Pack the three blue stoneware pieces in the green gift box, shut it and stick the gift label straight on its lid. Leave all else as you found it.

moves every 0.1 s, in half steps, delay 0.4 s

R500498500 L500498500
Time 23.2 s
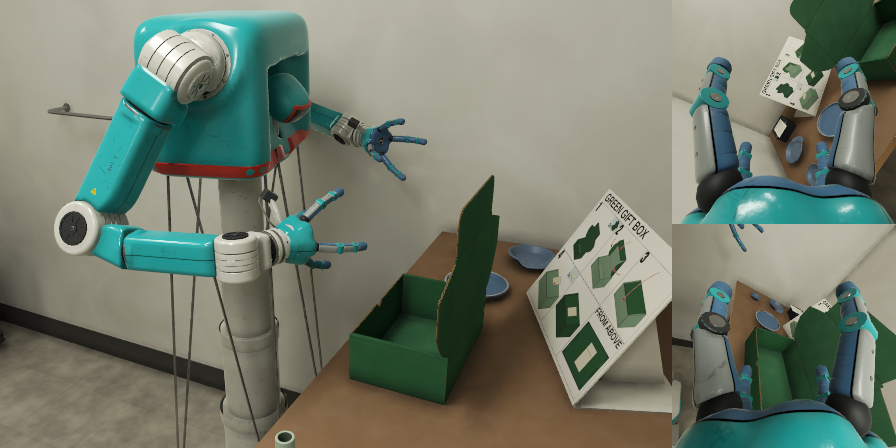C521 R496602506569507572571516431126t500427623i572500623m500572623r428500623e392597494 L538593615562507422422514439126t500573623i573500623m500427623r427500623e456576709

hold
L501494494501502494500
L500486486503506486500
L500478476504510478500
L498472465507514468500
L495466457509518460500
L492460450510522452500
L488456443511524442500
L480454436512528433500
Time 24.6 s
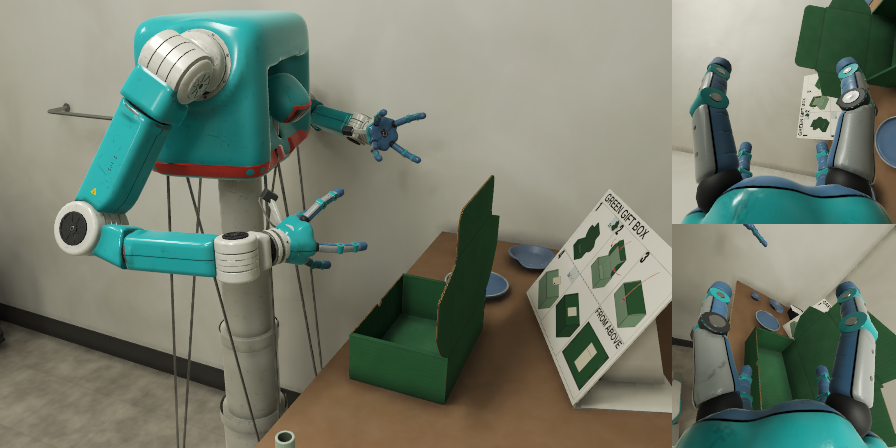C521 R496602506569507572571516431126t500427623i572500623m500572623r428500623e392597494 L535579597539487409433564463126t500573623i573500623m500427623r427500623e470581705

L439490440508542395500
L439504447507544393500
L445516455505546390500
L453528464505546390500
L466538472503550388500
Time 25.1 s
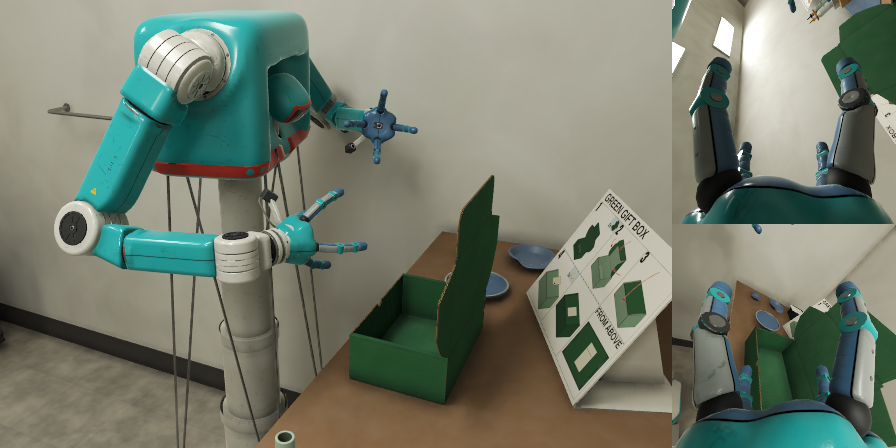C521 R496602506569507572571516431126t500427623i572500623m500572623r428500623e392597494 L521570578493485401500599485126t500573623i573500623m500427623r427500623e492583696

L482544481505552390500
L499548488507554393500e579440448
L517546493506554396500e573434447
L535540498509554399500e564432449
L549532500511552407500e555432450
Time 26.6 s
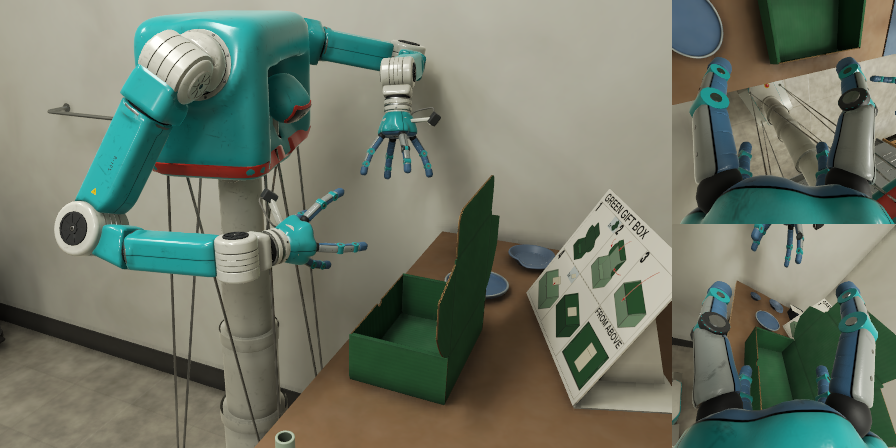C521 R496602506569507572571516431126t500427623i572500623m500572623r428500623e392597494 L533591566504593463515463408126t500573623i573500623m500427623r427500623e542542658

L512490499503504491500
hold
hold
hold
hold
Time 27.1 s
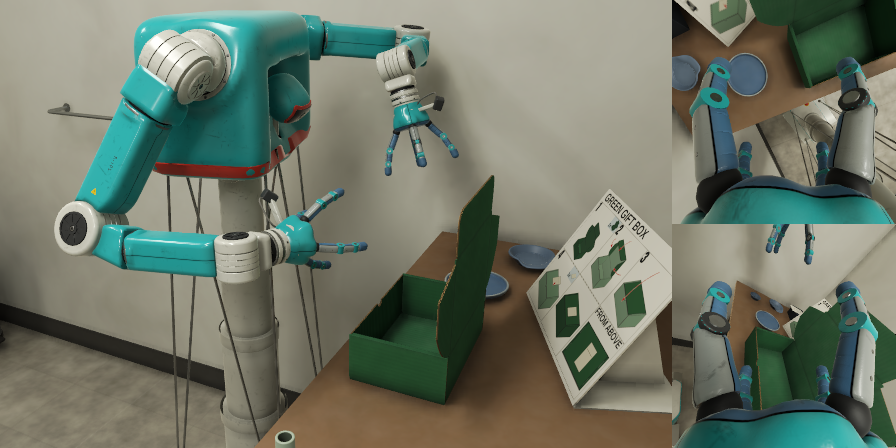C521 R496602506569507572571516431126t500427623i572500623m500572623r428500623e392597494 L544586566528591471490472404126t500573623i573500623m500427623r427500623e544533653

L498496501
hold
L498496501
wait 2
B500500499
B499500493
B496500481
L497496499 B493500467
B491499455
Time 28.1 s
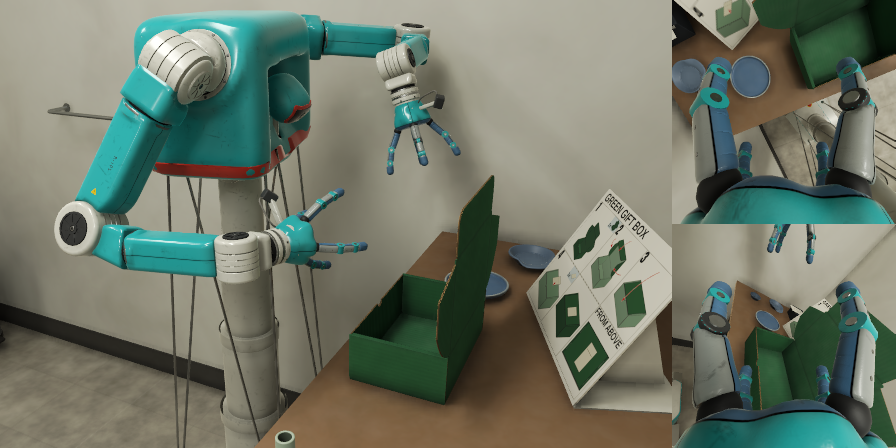C521 R496602506569507572571516431126t500427623i572500623m500572623r428500623e392597494 L544586566529591471489473404126t500573623i573500623m500427623r427500623e544533653

R494498499 L494496499 B490498446
R499498498 B488498434
B486497425
L498498501 B485496419
B485494414
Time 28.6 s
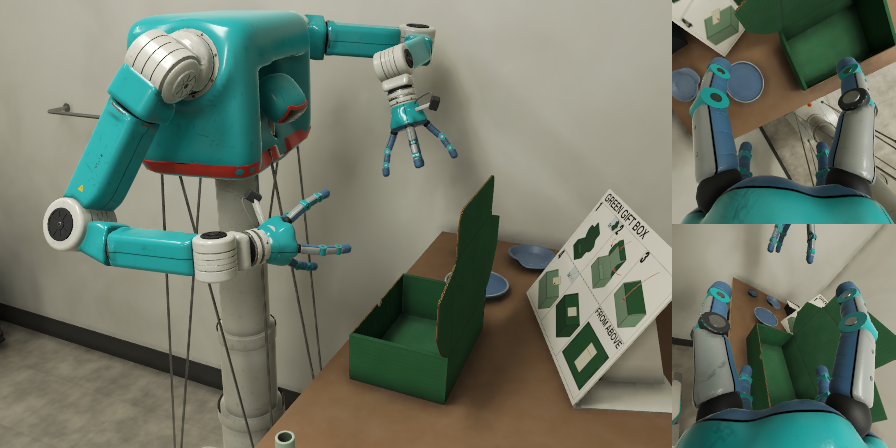C521 R488602503574507567566516426126t500427623i572500623m500572623r428500623e384597500 L541585560527591469481473406126t500573623i573500623m500427623r427500623e547533646

L499498498 B485493408
B485493405
R499498498 B485492408
L499496503499500498500 B487490417
L501498502 B489488424
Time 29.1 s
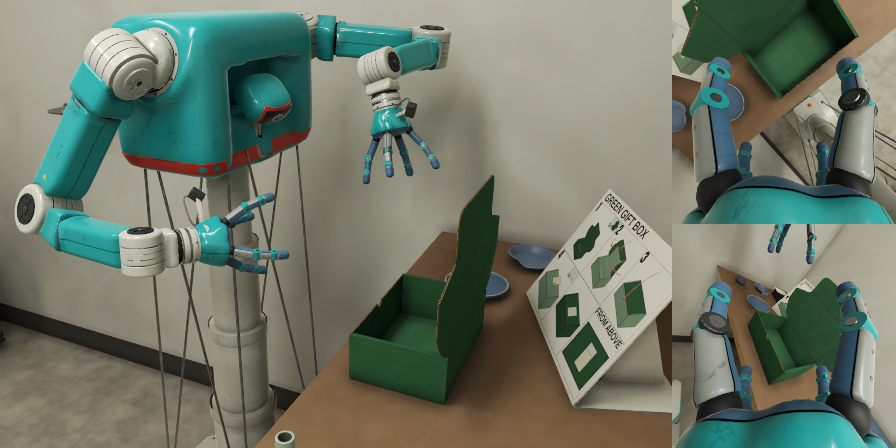C521 R466602499586507551550516415126t500427623i572500623m500572623r428500623e361597519 L529585544520591464463473411126t500573623i573500623m500427623r427500623e554533625

B491487433
B493486443
R502498503 B496485458
L501496504
hold
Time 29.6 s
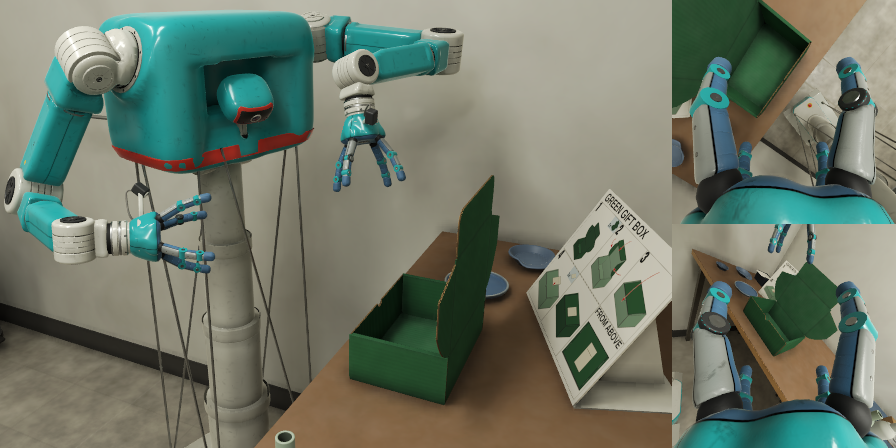C521 R438602500596507526525516405126t500427623i572500623m500572623r428500623e344597543 L511585526510591460440473424126t500573623i573500623m500427623r427500623e556533600

R503498498 L504498499
hold
hold
L495496503
hold
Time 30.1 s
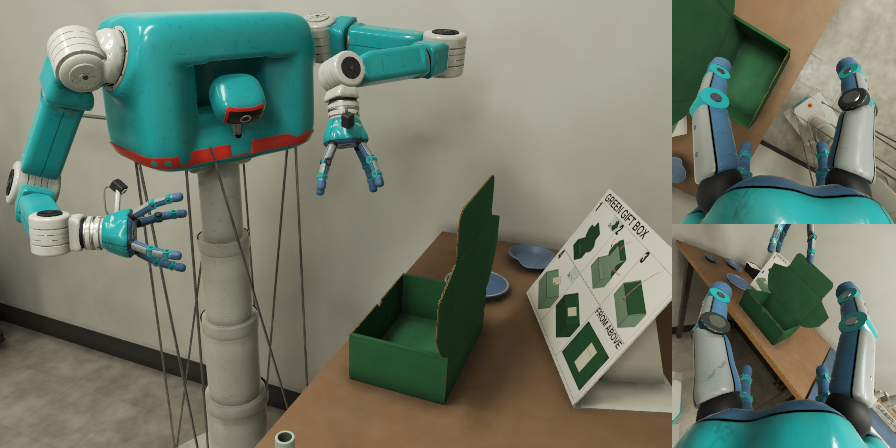C521 R427603501598507516515516402126t500427623i572500623m500572623r428500623e338597555 L502585520506591459433473431126t500573623i573500623m500427623r427500623e556533589

R501498497
hold
hold
B500500500
R502500499498500501500
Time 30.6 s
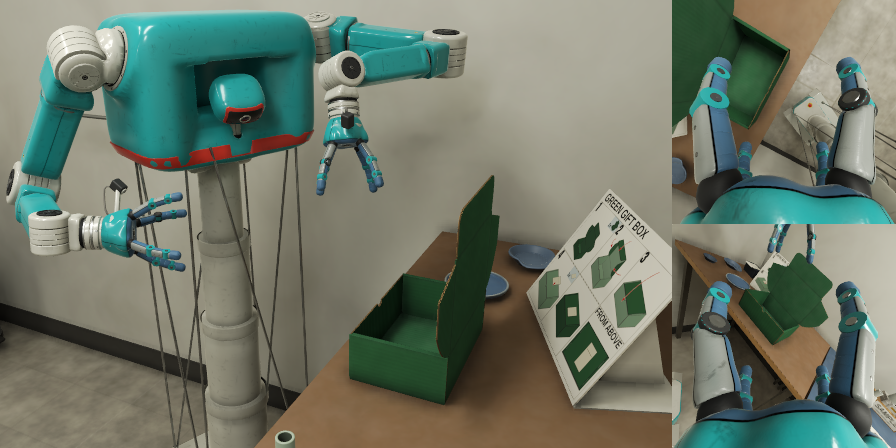C521 R427602502599507516514516402126t500427623i572500623m500572623r428500623e338597556 L502585520506591459433473431126t500573623i573500623m500427623r427500623e556533589

R503502498495500503500
R513508491492500506500
R522514480487500509500e500504471
R528518474479500512500e496504459 L503498501
R532520468473502514500e498506451
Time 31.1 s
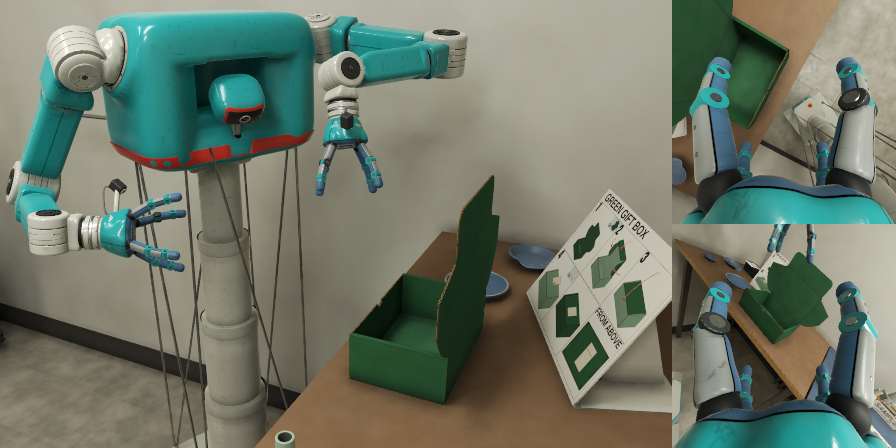C521 R427603502599507515514516402126t500427623i572500623m500572623r428500623e338597556 L502585520506591459432473432126t500573623i573500623m500427623r427500623e555533589

R536522463467502515500e500506444
R540522453459502518500e502502436
R542520442453502520500e503500427 L500498500
R544514433443502520500e506496421
R547502427434502516500e507492415
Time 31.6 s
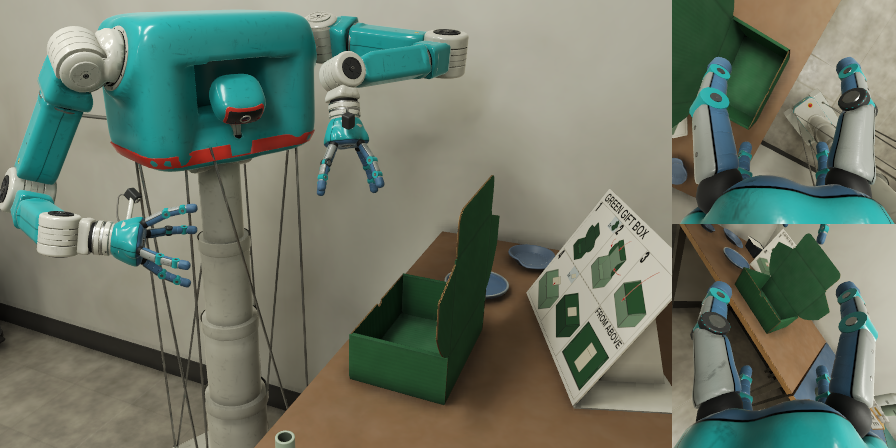C521 R433607496597518513513501401126t500427623i572500623m500572623r428500623e338598547 L503585520506591459432473431126t500573623i573500623m500427623r427500623e556533589

R547488424427502514500e508484409
R548474418419500512500e510478406
R550458414412498510500e514470403 L497498499
R552440420404494505500e515462402
R552422430400488503500e516454404
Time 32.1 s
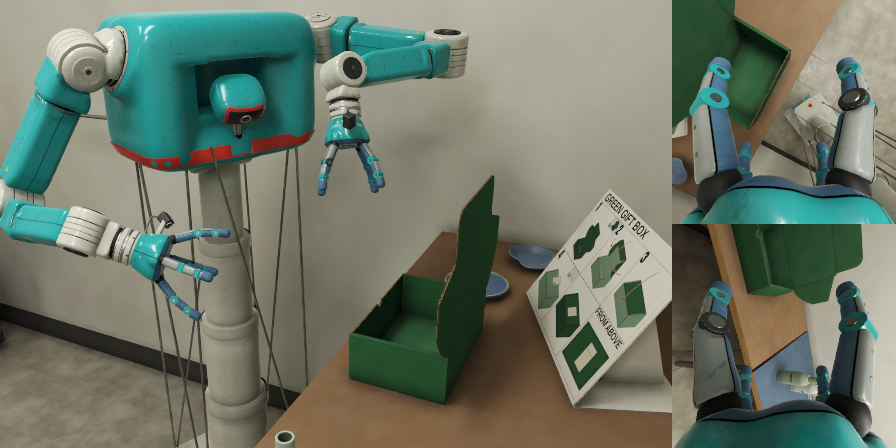C521 R445613481593536500515463408126t500427623i572500623m500572623r428500623e340598526 L503585520506591459433473431126t500573623i573500623m500427623r427500623e556533589

R552406445396484501500e519446407
R550396460392478499500e518436410
R546398483391472497500e517430418
R539402500392468499500e514422425
R529414517393464500500
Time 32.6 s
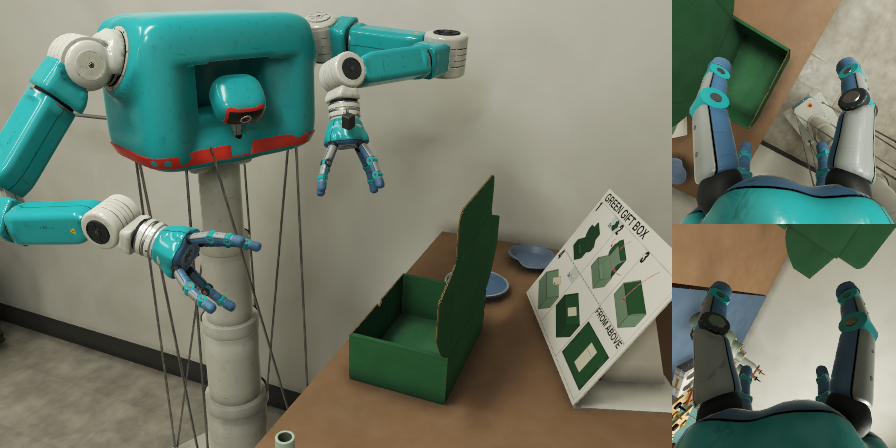C521 R460600457592529473522406474126t500427623i572500623m500572623r428500623e344588500 L503586520506591459433473431126t500573623i573500623m500427623r427500623e556533589

R519430528396458504500
R507450532401456508500e505410451
R493470529405456514500e503414462
R480490524410456521500e501414470
R467504513415458525500e495416479
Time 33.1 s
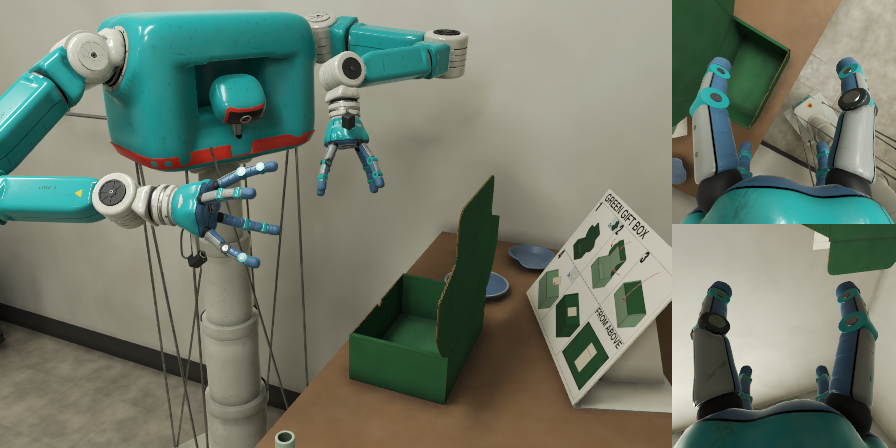C521 R472574453599501485511431572126t500427623i572500623m500572623r428500623e349569478 L503585520506591459433473431126t500573623i573500623m500427623r427500623e556533589

R456514499422460527500
R444522485429464532500
R437522473435468533500
R432520464443474534500
R431518460452478533500
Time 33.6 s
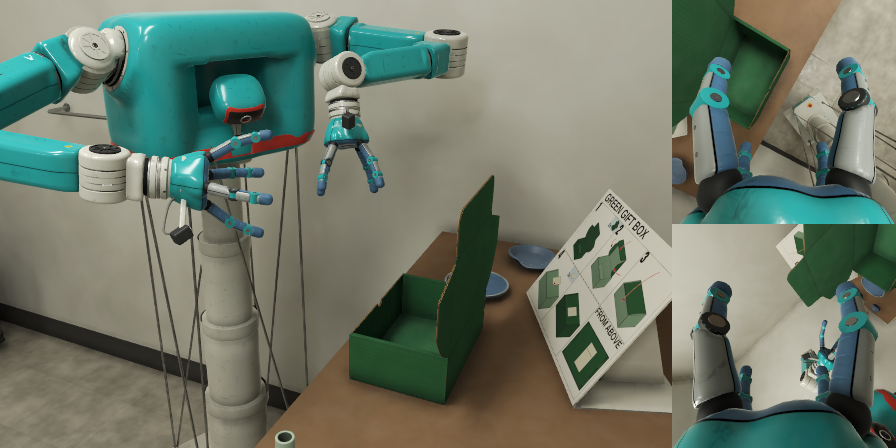C521 R469568460596518521477510597126t500427623i572500623m500572623r428500623e349545468 L503585520506591459433473431126t500573623i573500623m500427623r427500623e556533589

R432512457458484531500
R436508459464488529500
R442504465472490526500
R451502471478492520500e495472506
R463500477484494516500
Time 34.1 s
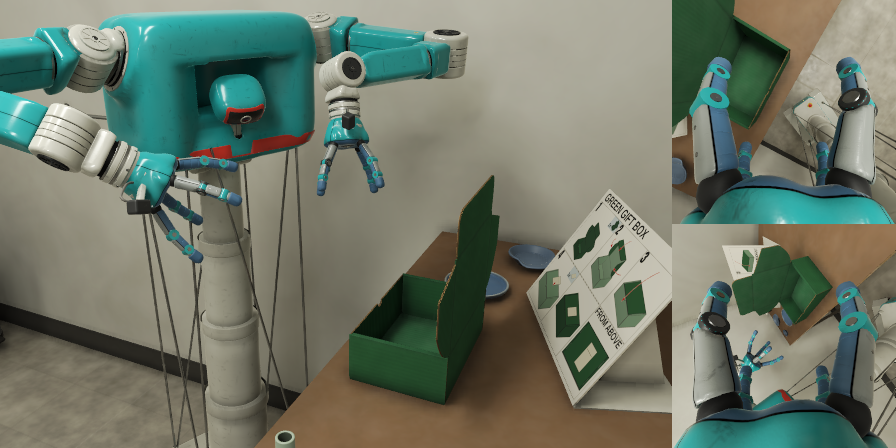C521 R452575452577558525443547568126t500427623i572500623m500572623r428500623e346528468 L503585520506591459433473431126t500573623i573500623m500427623r427500623e556533589

R475496485490498510500
R488498494496500505500
R494498499
hold
hold
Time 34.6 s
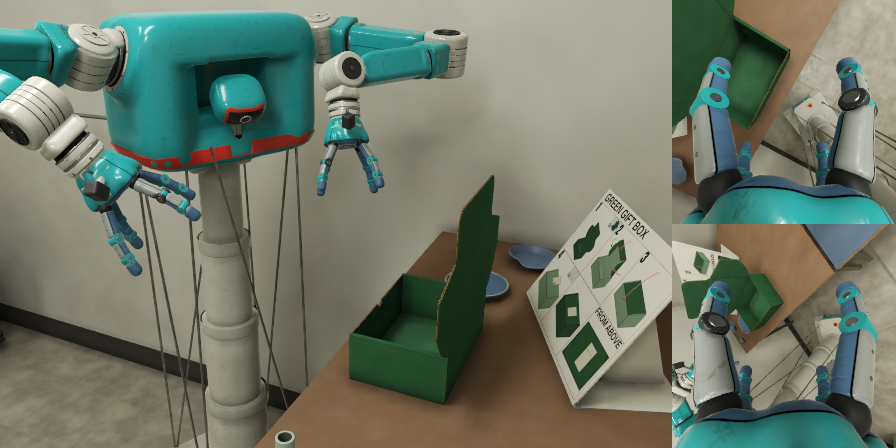C521 R438578443562577515428548550126t500427623i572500623m500572623r428500623e343520470 L503585520506591459433473431126t500573623i573500623m500427623r427500623e556533589

hold
hold
hold
R499494503
hold
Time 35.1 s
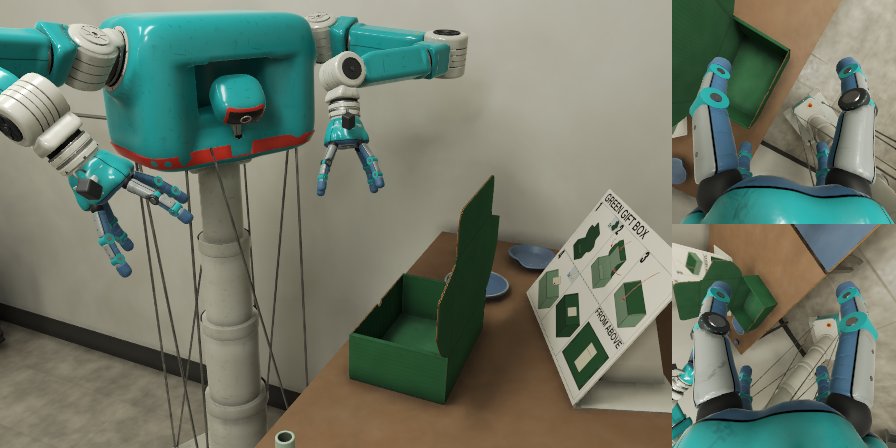C521 R436578441559580513426547549126t500427623i572500623m500572623r428500623e343519470 L503585520506591459433473431126t500573623i573500623m500427623r427500623e556533589

hold
hold
R499500503 L498500501
R499510503e497520499 L498510501e500524500
R498526501e496542501 L498524501e499548503
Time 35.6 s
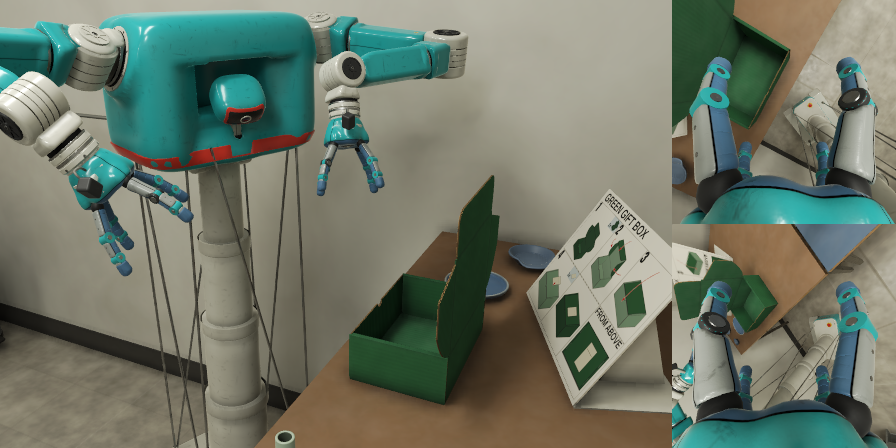C521 R436577441559580513426547549126t500427623i572500623m500572623r428500623e343519470 L503585520506591459433473431126t500573623i573500623m500427623r427500623e556533589

R498540501e497554499 L498538501e499560503
R498548501e497558499 L500550500e499564503
R498546501e497558499 L498548501e499562503
R498536501e498548501 L498536501e498550501
R499534503e498544501 L499534503e500544500
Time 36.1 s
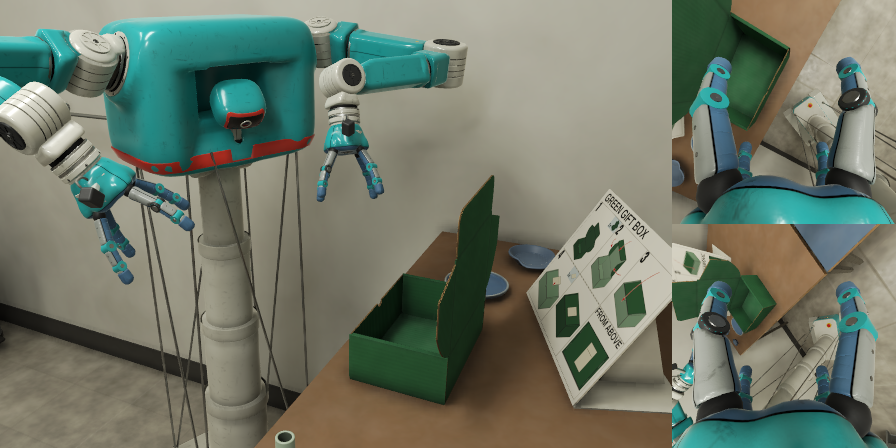C521 R436582441559580513426547549126t500427623i572500623m500572623r428500623e343523470 L503590520506591459433473431126t500573623i573500623m500427623r427500623e556538589

R499538503e498548501 L499538503e500550500
R498540501e498552501 L499540503e498554501
R498538501e498552501 L498538501e498550501
R498534501e498546501 L498534501e500544500
R498534501e498548501 L498534501e500546500
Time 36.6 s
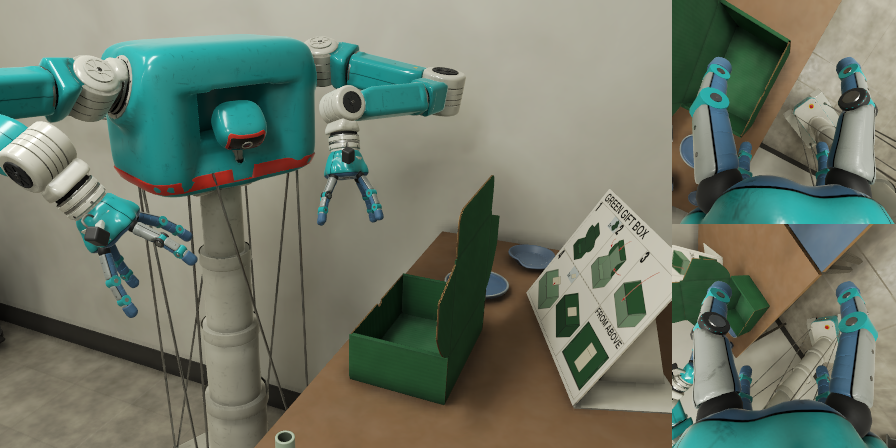C521 R436593441559580513426547549126t500427623i572500623m500572623r428500623e342537470 L503601520506591459433473431126t500573623i573500623m500427623r427500623e555553589

R498530501e498550501 L498530501e500546500
R498518501e498538501 L500518500e500534500
Re500518500 Le500516500
R499498503 L499498503
hold
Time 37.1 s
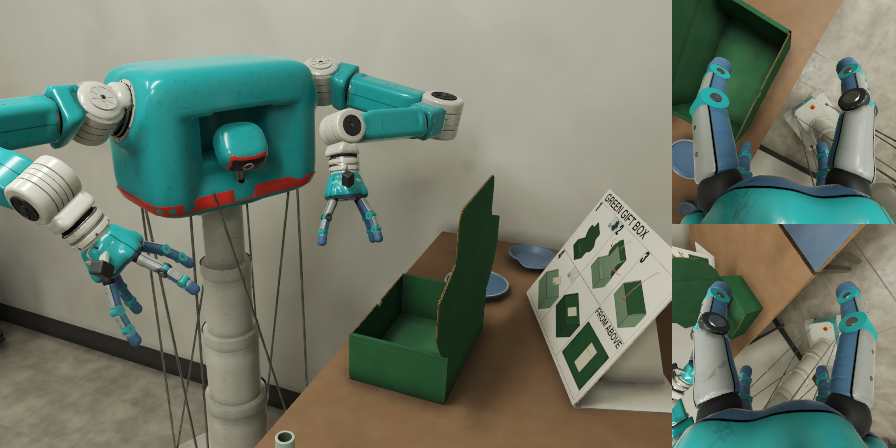C521 R436605442559580513426547549126t500427623i572500623m500572623r428500623e342551470 L503613520506591459433473431126t500573623i573500623m500427623r427500623e555566590

hold
hold
Lt500502499i501500499m500499499r499500499
Lt500510495i510500495m500490495r490500495
Lt500521487i522500487m500478487r478500487
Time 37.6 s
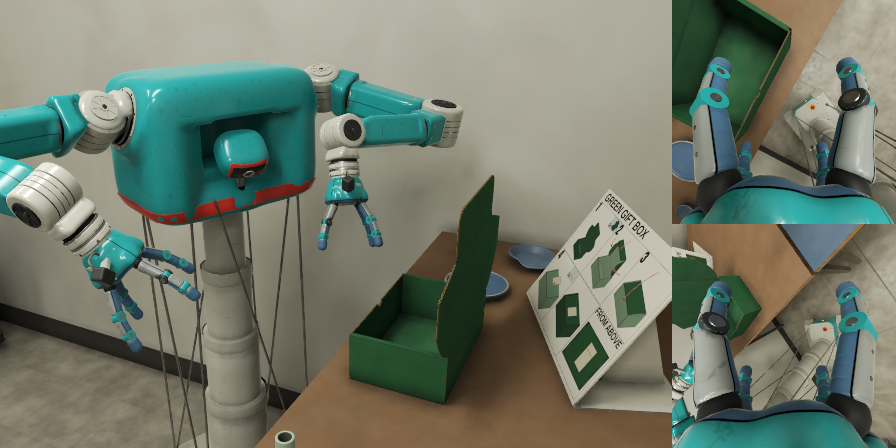C521 R436606442559580513426547549126t500427623i572500623m500572623r428500623e341556470 L503614520506591459433473431126t500573623i573500623m500427623r427500623e555571589

Lt500527481i528500480m500472480r472500480
Lt500522482i524500480m500476480r476500480
Lt500513487
hold
hold
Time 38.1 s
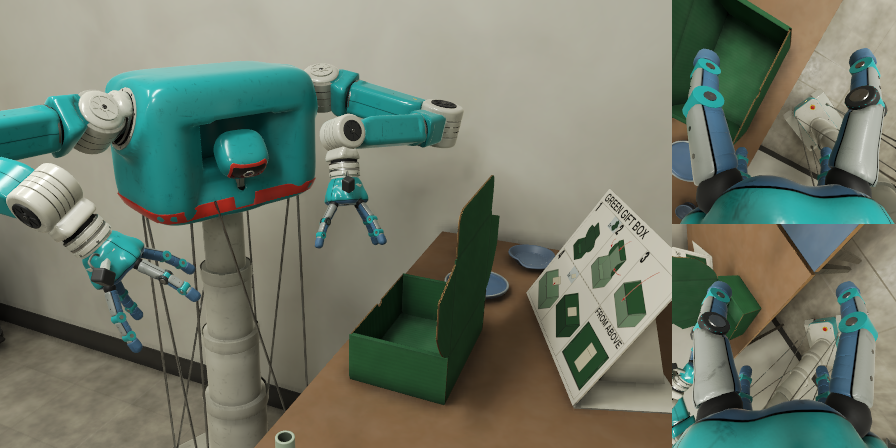C521 R436606442559580513426547549126t500427623i572500623m500572623r428500623e341556470 L503614520506591459433473431126t500587615i587500616m500413616r413500616e555571589

hold
L510502510502502499500t500495505i493500507m500507507r507500507
L523508523501504497500t500488510i489500510m500511510r511500510
L546520542501508494500t500490508i490500508m500510508r510500508
L562528555502510492500t500496502i496500503m500504503r504500503
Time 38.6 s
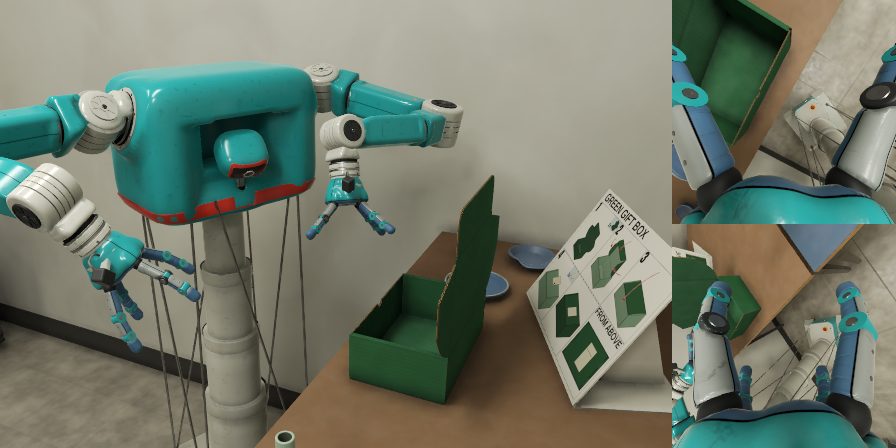C521 R436606442559580513426547549126t500427623i572500623m500572623r428500623e341556470 L503614520506591459433473431126t500605599i604500600m500396600r396500600e555571589

L571532565502512492500i500500498m500500498r500500498
L575532567502512492500t500503495i505500495m500495495r495500495
L576532569504512492500t500502498i501500499m500499499r499500499
L575532567504512492500t500501498i503500497m500497497r497500497
L576532569507512493500t500492505i491500506m500509506r509500506
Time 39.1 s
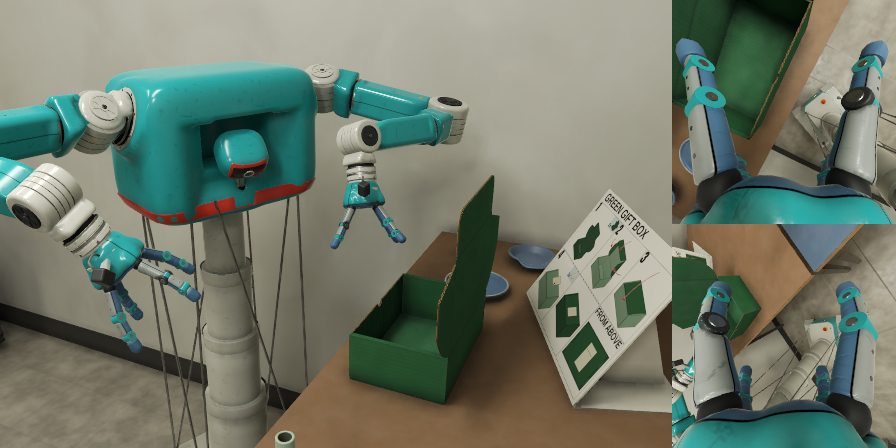C521 R436606442559580513426547549126t500427623i572500623m500572623r428500623e341556470 L514619529508591459427477435126t500591613i591500613m500409613r409500613e560571601

L576532569512512492500t500480511i473500514m500527514r527500514
L578530568514512493500t500501500i501500499m500499499r499500499e500466568
L579526565515514494500t500507495
L581524565518514498500t500511493
L580524564520512501500
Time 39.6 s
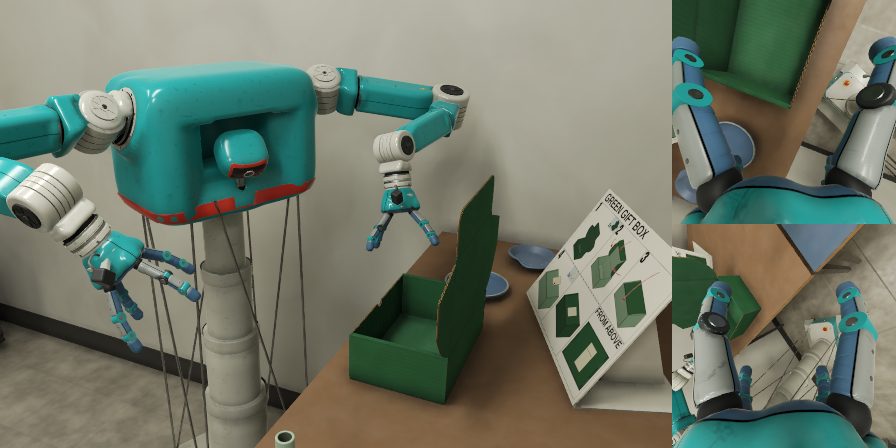C521 R436606442559580513426547549126t500427623i572500623m500572623r428500623e341556470 L533628546510592462420485443126t500592610i592500611m500408611r408500611e566568628

L583524564524512503500i502500498r498500498
L584524561522514504500
L587522552523514506500
L587522538523516509500
L575520517520514511500
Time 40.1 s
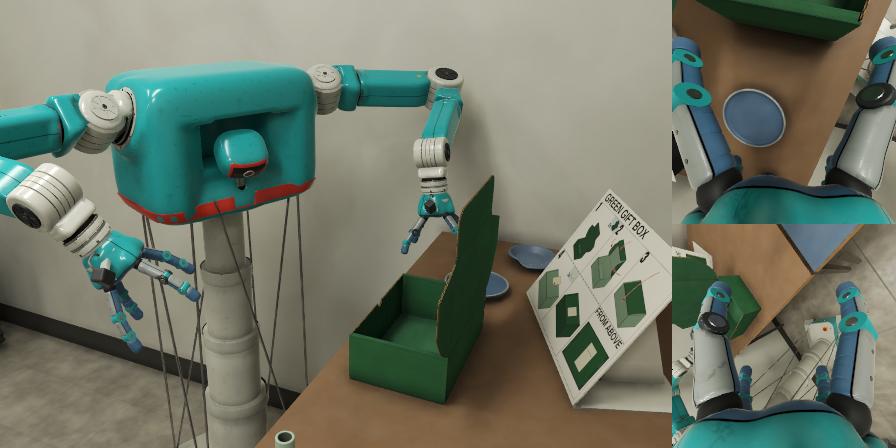C521 R436606442559580513426547549126t500427623i572500623m500572623r428500623e341556470 L558637565510597478412498452126t500593610i593500611m500407611r407500611e565560644

L558514504516512509500
L530506498508506504500
L510500500
L498498501500500500500
L498496501
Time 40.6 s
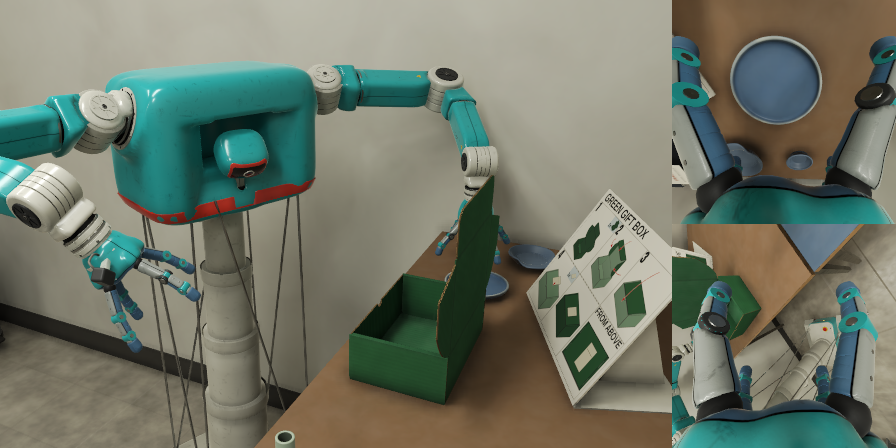C521 R436606442559580513426547549126t500427623i572500623m500572623r428500623e341556470 L580644576501600497407500464126t500593609i593500610m500407610r407500610e565560644

hold
hold
hold
L500512500
L499528498
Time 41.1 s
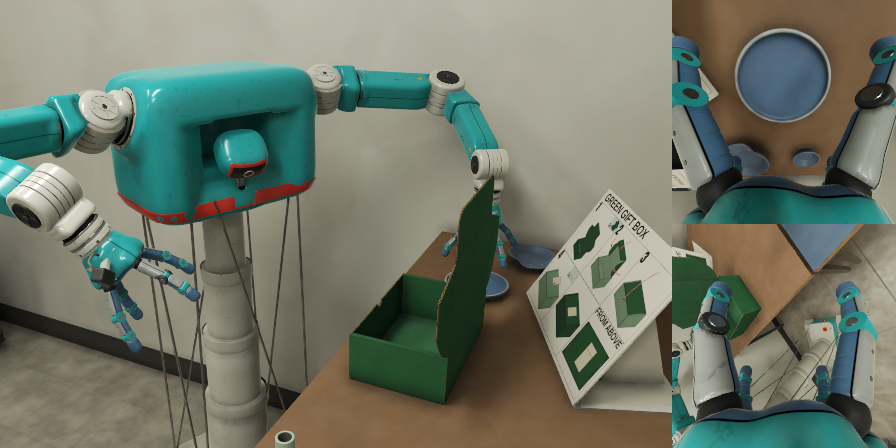C521 R436606442559580513426547549126t500427623i572500623m500572623r428500623e341556470 L582645576500600500406500465126t500593609i593500610m500407610r407500610e565562641

L498550497502500499500
L498564497
L497562499e498532480
L498552501
L500538500
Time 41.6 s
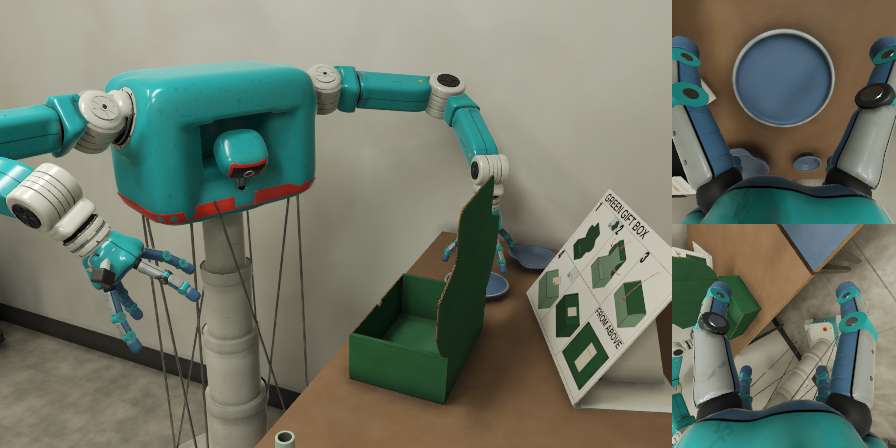C521 R436606442559580513426547549126t500427623i572500623m500572623r428500623e341556470 L582649575500600500406500465126t500593609i593500610m500407610r407500610e565564641

L498530501
L498520501
L498512501
hold
hold
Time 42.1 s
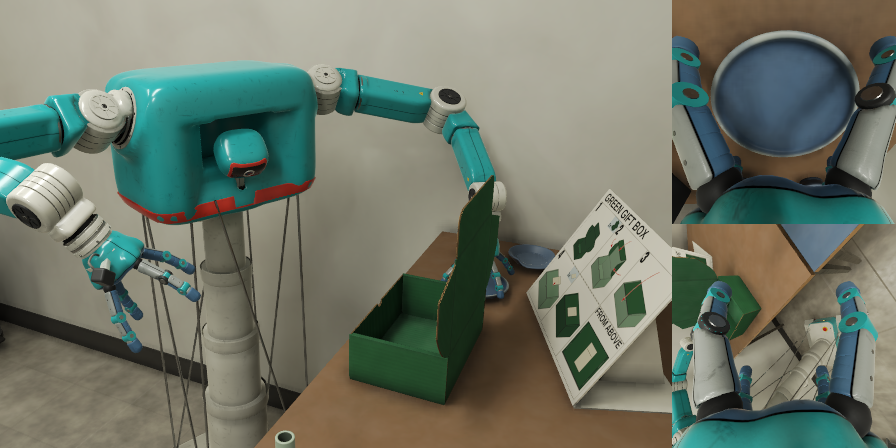C521 R436606442559580513426547549126t500427623i572500623m500572623r428500623e341556470 L582664575500600500406500465126t500593609i593500610m500407610r407500610e565572636

hold
Lt500491507i492500506m500507504r508500506
Lt500487509i488500508m500511507r512500508
Lt500487509
Lt500488508i491500506m500511507r509500506
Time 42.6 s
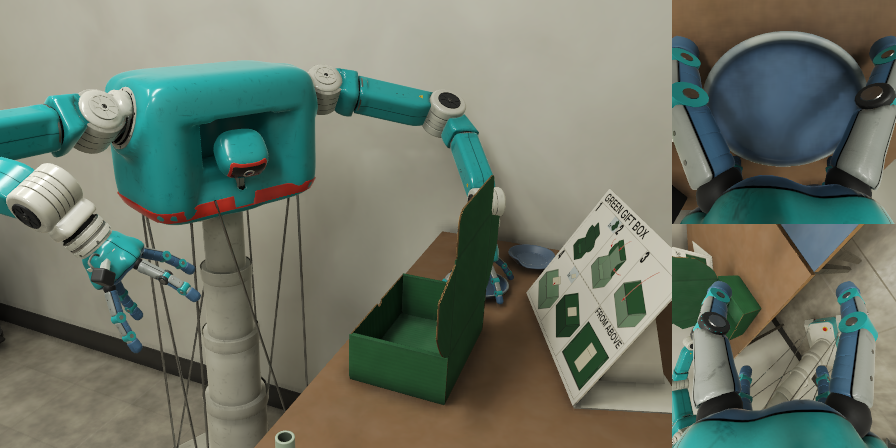C521 R436606442559580513426547549126t500427623i572500623m500572623r428500623e341556470 L582666575500600500406500466126t500593609i593500610m500407610r407500610e565574635

L501498502t500501499i491500505m500512507r513500506
Li499500500m500508504r501500500
Lt500492503i489500504m500508503r510500504
Lt500482508i478500508m500517506r520500508
Lt500476509i469501509m500525507r531501509
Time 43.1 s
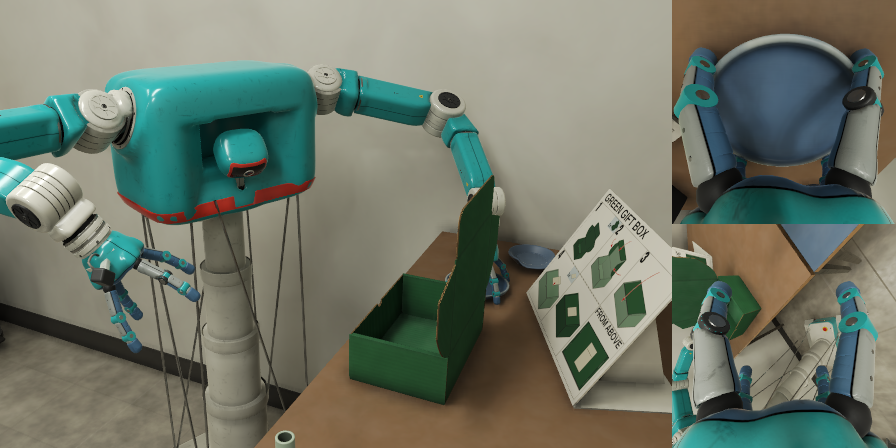C521 R435606442559580513426547549126t500427623i572500623m500572623r428500623e341556470 L582666575500600500406500466126t500582618i583500618m500418618r418500618e565574635

Li470501509m500526508r531501509
Li471501509r530501509
Lt500479507i471501508r530501508
Li471501508r530501508
Li471501508r530501508
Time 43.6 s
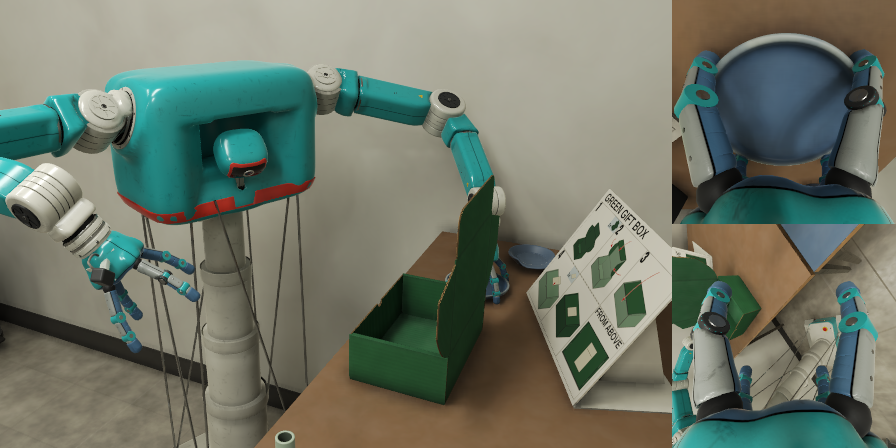C521 R435606442559580513426547549126t500427623i572500623m500572623r428500623e341556470 L582666575500600500406500465126t500581618i580500618m500421619r420500618e565574635

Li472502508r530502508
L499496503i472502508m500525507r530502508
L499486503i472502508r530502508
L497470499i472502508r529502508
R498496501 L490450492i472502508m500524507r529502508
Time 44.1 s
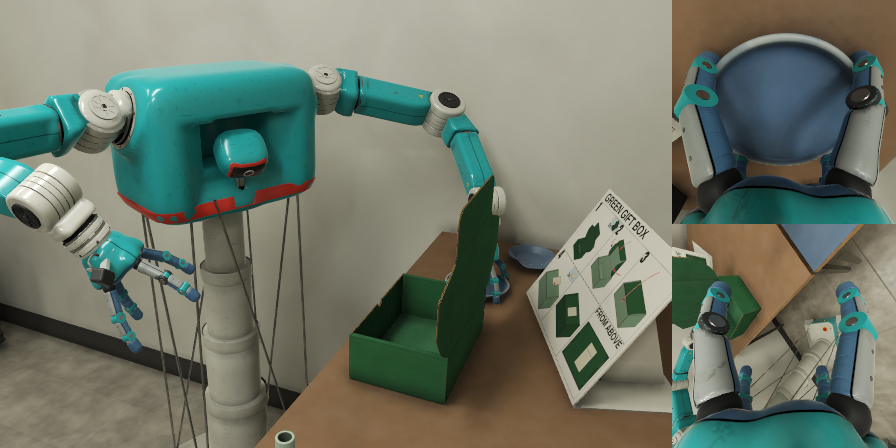C521 R435606442559580513426547549126t500427623i572500623m500572623r428500623e341556470 L582666575500600500406500465126t500580618i579500618m500421619r420500618e565574635

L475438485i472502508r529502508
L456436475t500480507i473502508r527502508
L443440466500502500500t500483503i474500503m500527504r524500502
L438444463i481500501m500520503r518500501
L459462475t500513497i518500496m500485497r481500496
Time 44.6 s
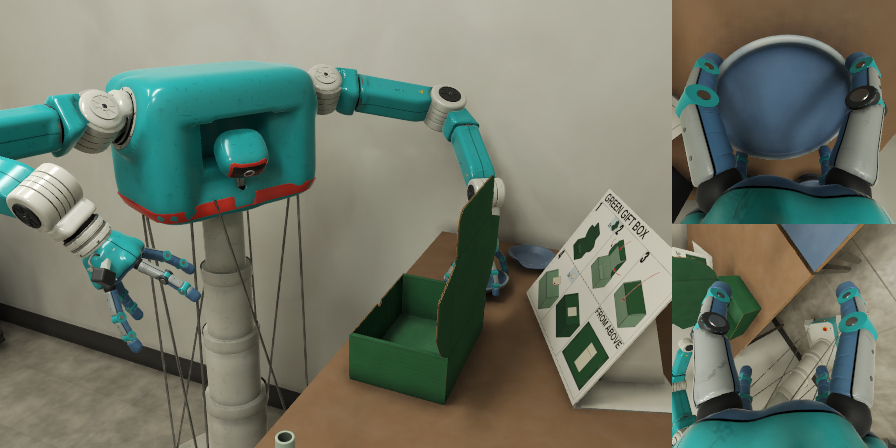C521 R436606442559580513426547549126t500427623i572500623m500572623r428500623e341556470 L581659574501600500406501465126t500570623i569500623m500429622r434500623e565571636

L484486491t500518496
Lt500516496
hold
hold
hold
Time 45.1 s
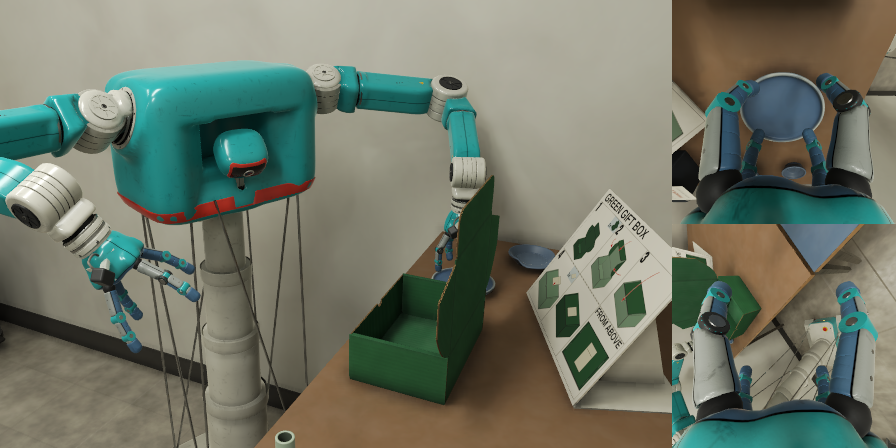C521 R435606441559580513426547549126t500427623i572500623m500572623r428500623e341556470 L568646566501600500406501466097t500559626i550500627m500448627r449500627e566565634

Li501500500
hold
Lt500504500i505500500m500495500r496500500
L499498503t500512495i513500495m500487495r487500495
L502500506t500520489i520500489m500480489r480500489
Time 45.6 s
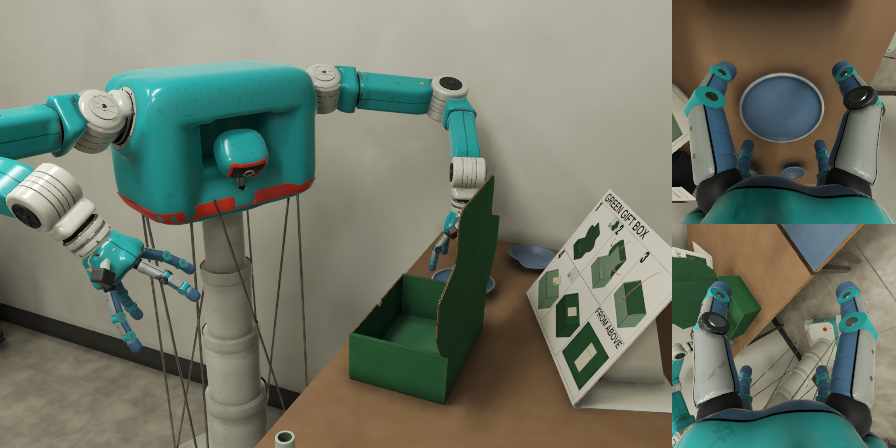C521 R436606441559580513426547549126t500427623i572500623m500572623r428500623e341556470 L568646566500600500406500466123t500569623i568500623m500432623r432500623e566565634

L505502511t500519487i520500487m500480487r480500487
L507504514i514500491
L507506517i507500495
L508506519m500497498r497500498
L510506518
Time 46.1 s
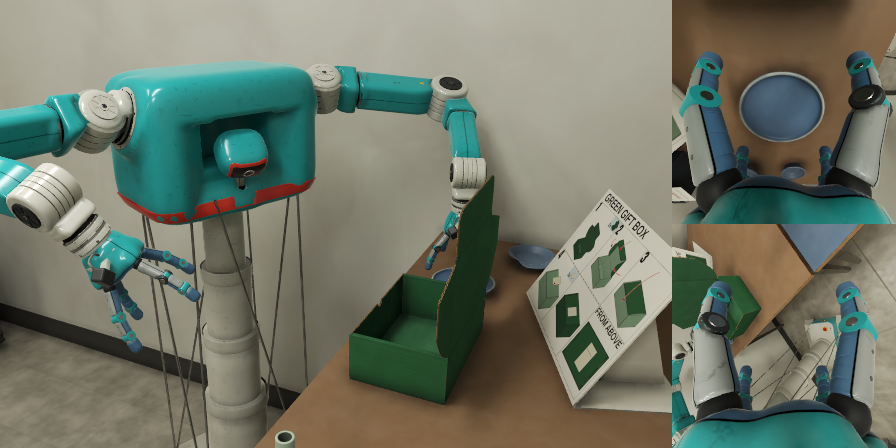C521 R436606442559580513426547549126t500427623i572500623m500572623r428500623e341556470 L569647567500600500406500466126t500584616i583500617m500418618r418500617e566565635

L510506518
L507506517500498500500
L507506517
L509506516
L509508516
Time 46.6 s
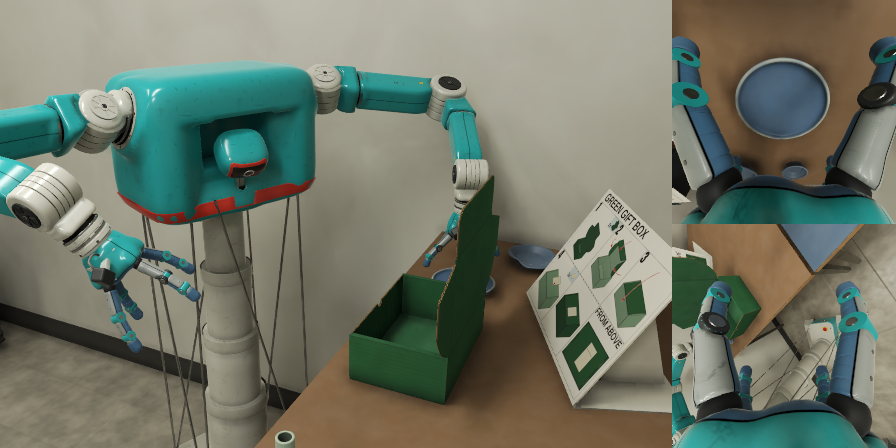C521 R436606442559580513426547549126t500427623i572500623m500572623r428500623e341556470 L571649571500600500406500466126t500592609i593500610m500407610r408500610e566565638

L506514513
L504520509
L502528506
L501532504
L499536503
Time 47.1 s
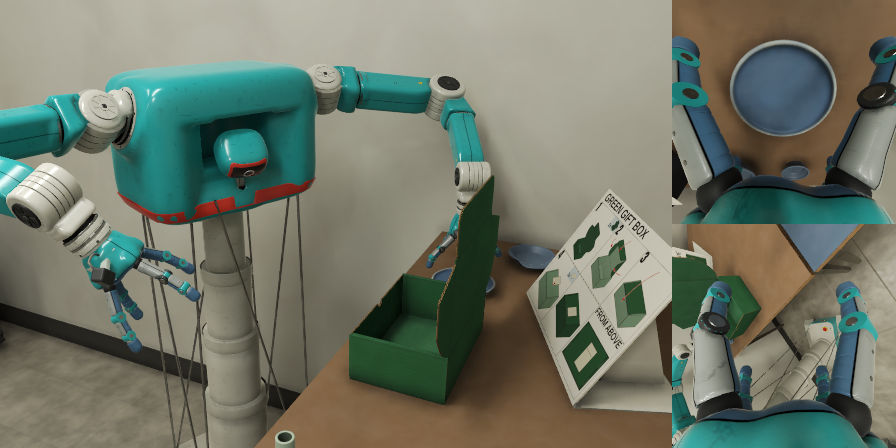C521 R436606442559580513426547549126t500427623i572500623m500572623r428500623e341556470 L573652576500600500406500465126t500592609i593500610m500407610r408500610e565565641

L498536501
L498532501
L498526501
L500514500
L498506501
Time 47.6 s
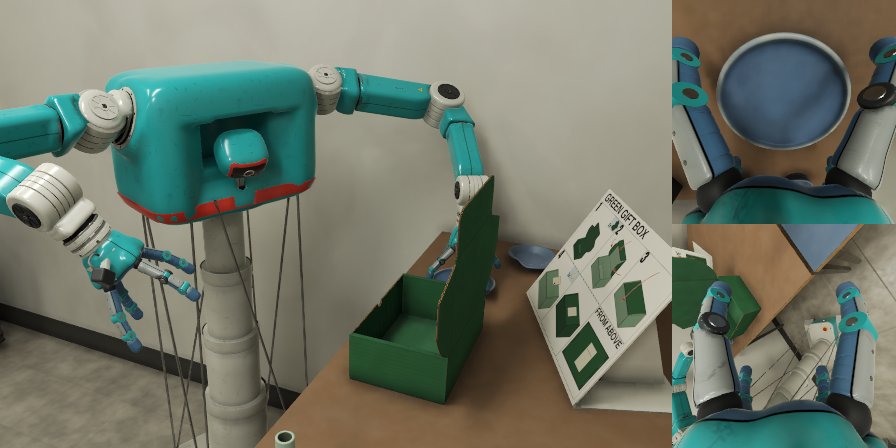C521 R436606442559580513426547549126t500427623i572500623m500572623r428500623e341556470 L574661576500600500406500465126t500592609i593500610m500407610r408500610e565570640

L498502501
hold
hold
Lt500500501i498500501m500502501r502500501
Lt500491507i490500507m500510507r510500507
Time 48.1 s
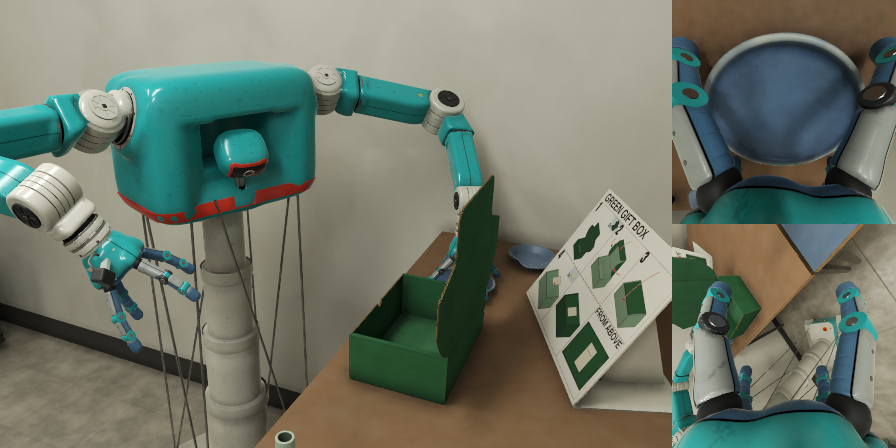C521 R436606442559580513426547549126t500427623i572500623m500572623r428500623e341556470 L574666576500600500406500466126t500592609i593500610m500407610r408500610e564573638

Lt500489508i488500508m500512508r512500508
Lt500488509i489500508m500511508r512500509
Lt500489507i487500508m500513508r512500508
Lt500499501i500500499m500512506r501500500
Lt500497501i491500504m500508503r510500504
Lt500490504i480500507m500518506r521500507
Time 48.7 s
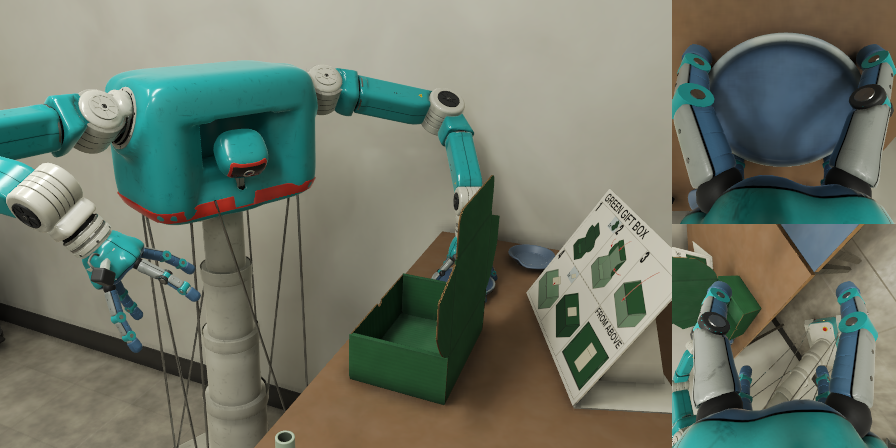C521 R436606442559580513426547549126t500427623i572500623m500572623r428500623e341556470 L574666576500600500406500465126t500584616i584500616m500416616r416500616e564574638

Lt500481507i469500510m500527508r532500509
Lt500481507i469500509m500528508
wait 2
L499490503i471501509r530501509
L498478501
L497458495
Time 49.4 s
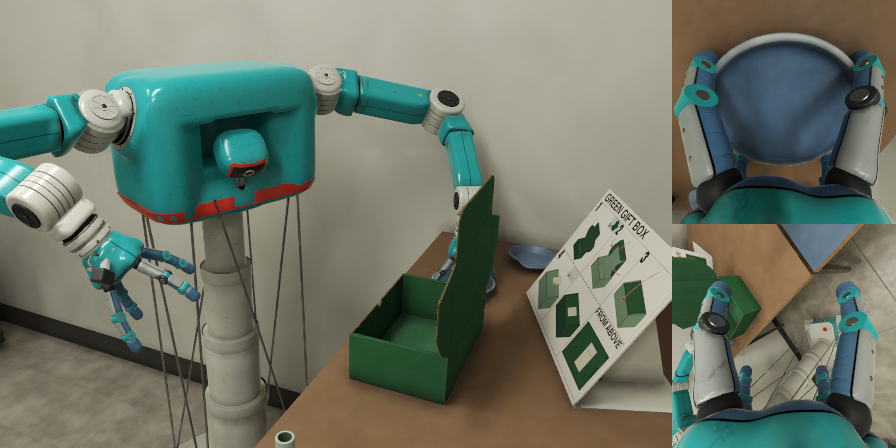C521 R436606442559580513426547549126t500427623i572500623m500572623r428500623e341556470 L574666576500600500406500466126t500581618i580500618m500421619r420500619e564573638

L489442491
L476430480i471501509r530501509
L464426469i471501509m500526508r530501509
L456428460i471501509r530501509
L451432454i471502509r530502509
L450436445i471502509r531502509
